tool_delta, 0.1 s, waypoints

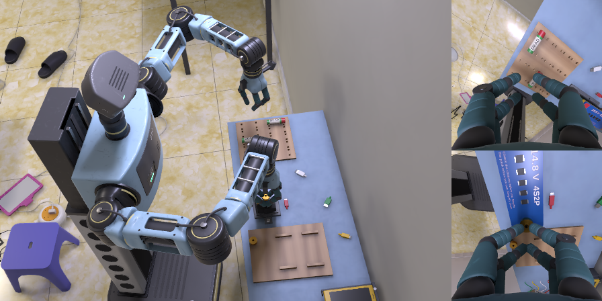R 2 1302 796, 0 100 -8, 100 0 -2, 6, tips 18 -11 131, 19 11 131, -19 5 129, -19 -5 129. L -18 1260 1146, 0 100 -1, 62 -1 -79, 17, tips 19 17 131, 19 -17 131, -19 -17 130, -19 17 131. Base. Camera 1411, -7 80 60, 100 9 0

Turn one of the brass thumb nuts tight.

R510484501511499626494t500513494i500480490m500486493r500514493 L500500500500499500499t500500500i500499500m500501500r500499500 B500500500
